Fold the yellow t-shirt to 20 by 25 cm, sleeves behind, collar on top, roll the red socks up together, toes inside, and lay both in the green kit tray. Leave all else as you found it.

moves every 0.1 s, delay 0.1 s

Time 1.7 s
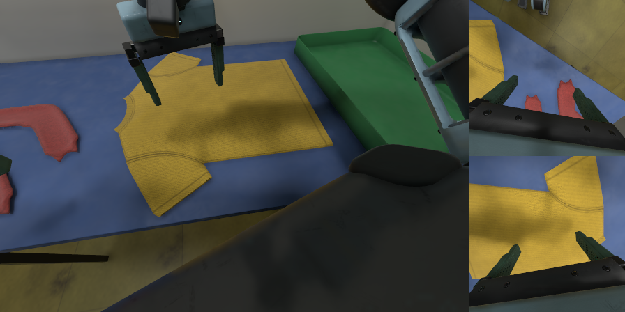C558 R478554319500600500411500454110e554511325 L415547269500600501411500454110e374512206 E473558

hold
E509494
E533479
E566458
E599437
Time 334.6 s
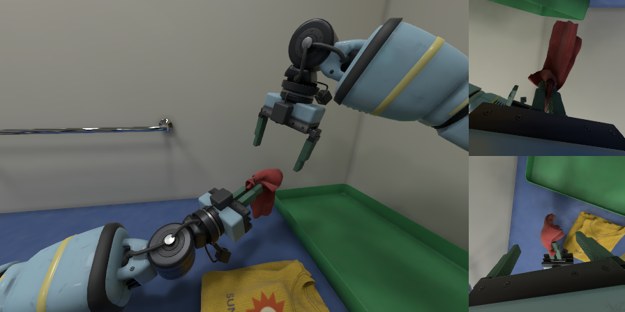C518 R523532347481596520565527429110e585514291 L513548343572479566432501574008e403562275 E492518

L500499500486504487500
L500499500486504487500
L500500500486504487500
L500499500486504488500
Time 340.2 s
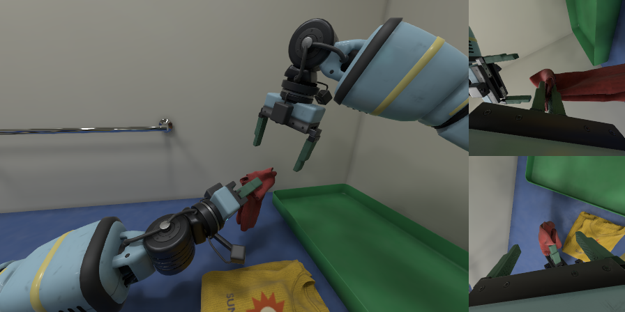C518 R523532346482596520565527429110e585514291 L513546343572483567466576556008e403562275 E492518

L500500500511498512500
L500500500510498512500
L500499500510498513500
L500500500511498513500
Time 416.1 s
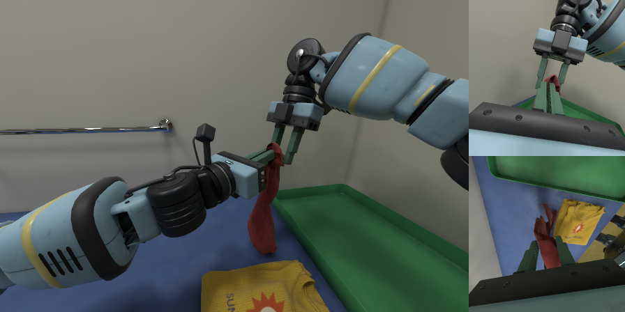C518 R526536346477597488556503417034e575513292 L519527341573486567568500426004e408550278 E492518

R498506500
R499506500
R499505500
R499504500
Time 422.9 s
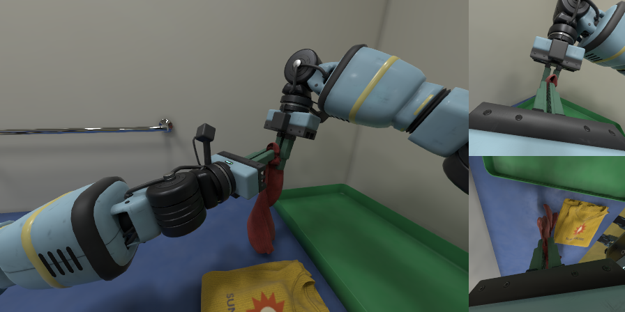C518 R525540345477597488556503418006e577515293 L519527341573486567568500426004e408550278 E492518

hold
hold
hold
hold
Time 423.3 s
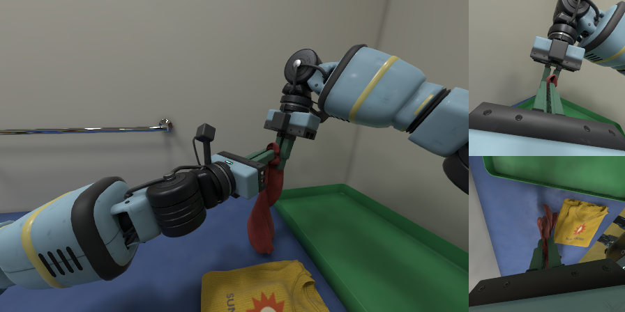C518 R525540345477597488556503418006e577515293 L518527341573486567568500426004e408550278 E492518

hold
hold
hold
hold
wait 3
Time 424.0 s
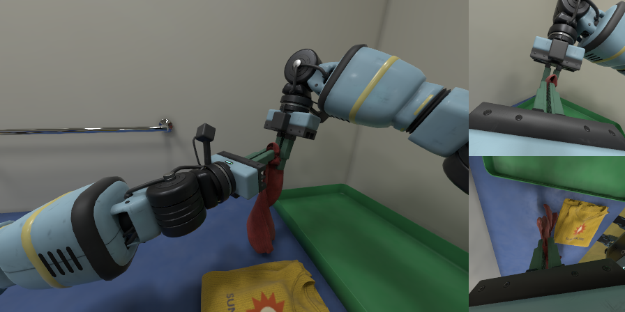C518 R525540345477597488556503418006e577515293 L518527341573486567568500426004e408550278 E492518

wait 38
L500500500500500500512
hold
hold
hold
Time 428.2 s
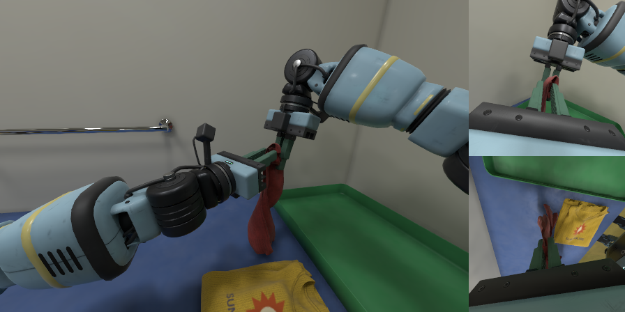C518 R525540345477597488556503418006e577515293 L519527341573486567568500426016e408550278 E492518

hold
hold
hold
hold
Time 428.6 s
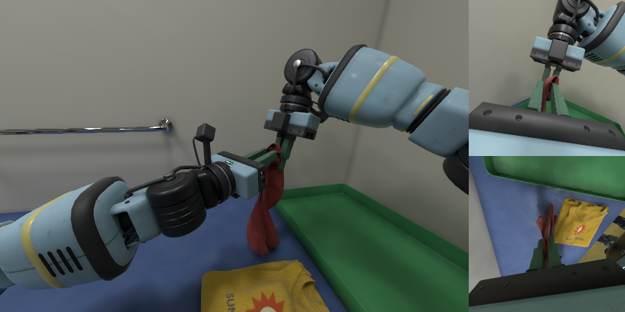C518 R525540345477597488556503418006e577515293 L518527341573486567568500426016e408550278 E492518

hold
hold
hold
hold
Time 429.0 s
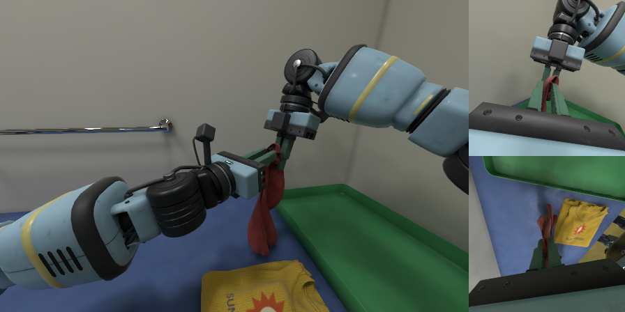C518 R525540345477597488556503418006e577515293 L518527341573486567568500426016e408550278 E492518

hold
hold
hold
hold
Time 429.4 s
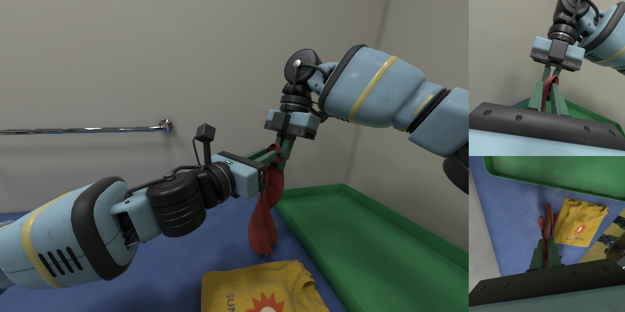C518 R525540345477597488556503418006e577515293 L518527341573486567568500426016e408550278 E492518

hold
hold
hold
hold
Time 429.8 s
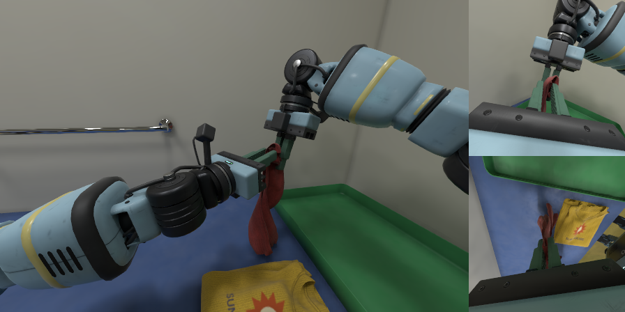C518 R525540345477597488556503418006e577515293 L519527341573486567568500426016e408550278 E492518

hold
hold
hold
hold
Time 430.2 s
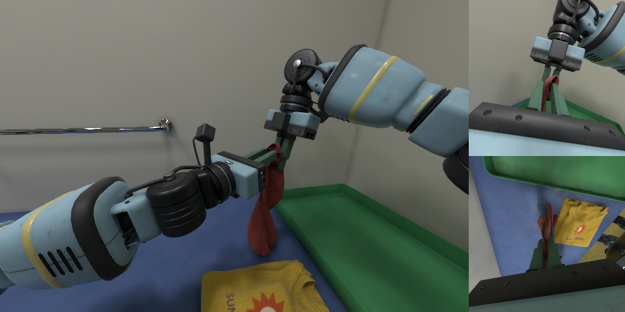C518 R525540345477597488556503418006e577515293 L519527341573486567568500426016e408550278 E492518

hold
hold
hold
hold
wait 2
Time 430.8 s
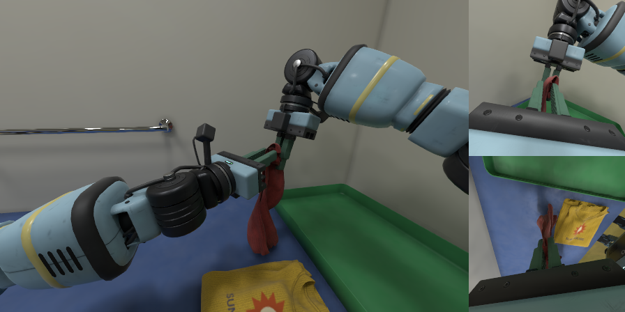C518 R525540345477597488556503418006e577515293 L519527341573486567568500426016e408550278 E492518

hold
hold
hold
hold
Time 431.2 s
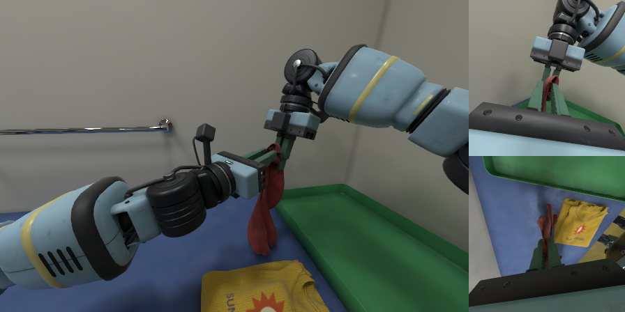C518 R525540345477597488556503418006e577515293 L518527341573486567568500426016e408550278 E492518

hold
hold
hold
hold
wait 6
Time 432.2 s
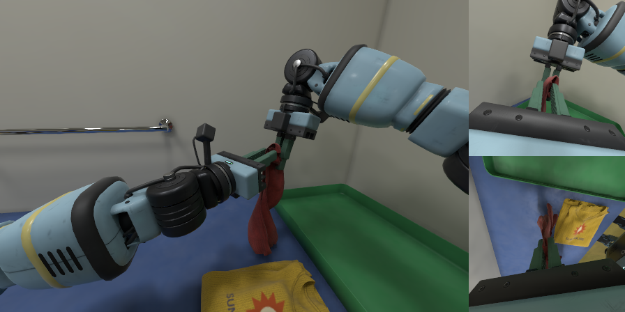C518 R525540345477597488556503418006e577515293 L518527341573486567568500426016e408550278 E492518

hold
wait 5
L500500500500500500510
L499500499
R500499500 L498500498500500500506
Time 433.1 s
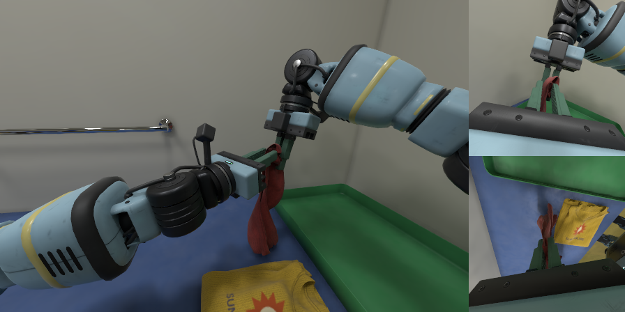C518 R525540345477597488556503418006e577515293 L518527341573486567568500426026e408550278 E492518

R501499500501499498500 L496500497
R501498500503499497500 L495500496500500500506
R501498501504498496500 L495500495
R502497501504498494500 L494500494500500500506
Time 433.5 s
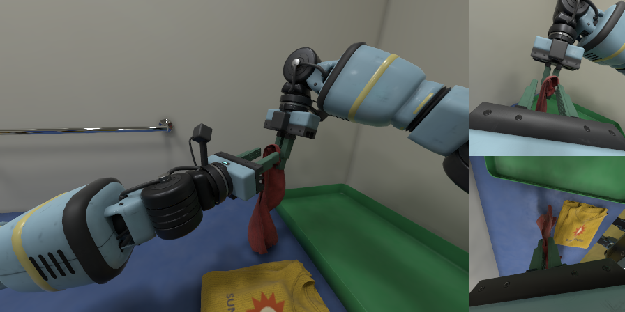C518 R525539345479597490557504418006e577514292 L517527340573486567568500426038e406550277 E492518

R501497501505498493500 L493500494
R501496501506497493500 L493500494500500500506
R502496502506497492500 L494500493
R503496502506497492500 L494500494500500500505
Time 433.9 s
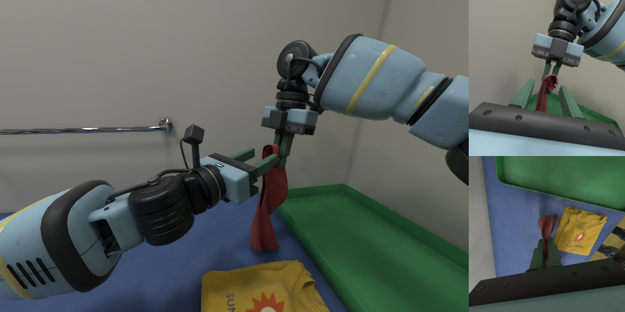C518 R525538346489599497561504421006e576511291 L514527337573486567568500427050e403550276 E492518

R502496501507497492500 L494500495
R502495501507497492500 L495500496
R502496502506497493500 L496500497
R502496502505497494500 L497500497
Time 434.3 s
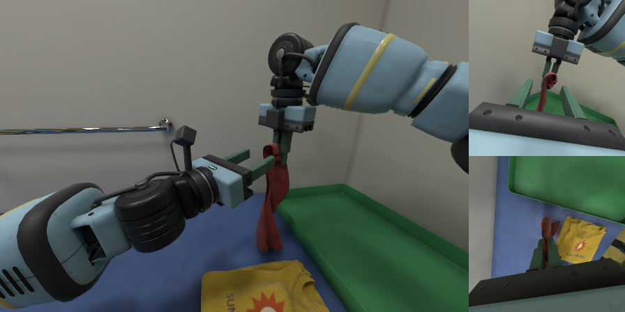C518 R526536347501600506565504424006e574508290 L512527335573486567568500427055e400550274 E492518

R502497501504498494500 L498500498
R501497500503498495500
R500498501503499497500 L499500499
R500499501502499498500
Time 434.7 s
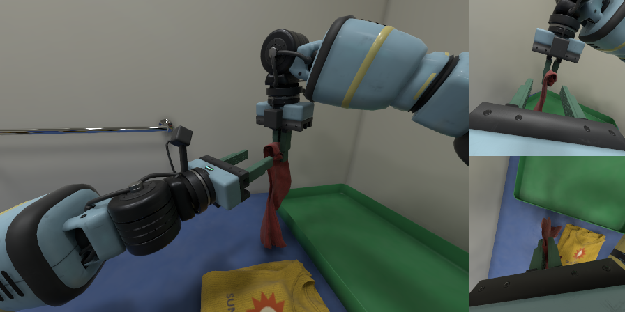C518 R527535347509599512568503426006e573507289 L511527334573486567568500427055e399550274 E492518

L500500500
hold
hold
hold
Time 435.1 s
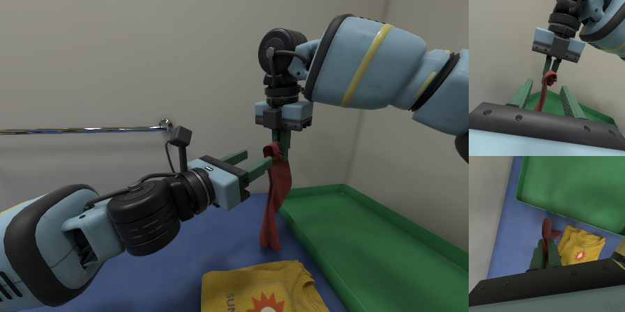C518 R527534347510598514568503427006e573506288 L511527334573486567568500427055e399550274 E492518

Le499488499
Le497475497
Le496469495
Le499469495
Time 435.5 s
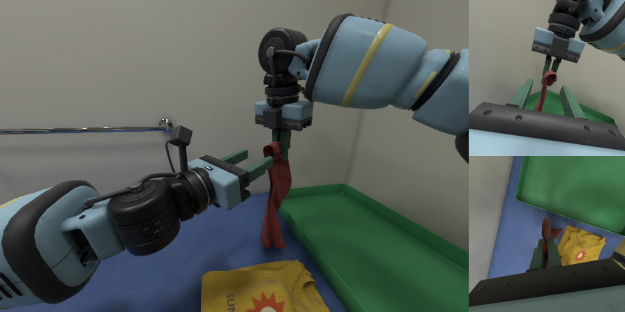C518 R527534347510598514568503427006e573506288 L511527334573486567568500426055e398545273 E492518

Le499469494
Le502470494
L500500500e505469494
Le505470493
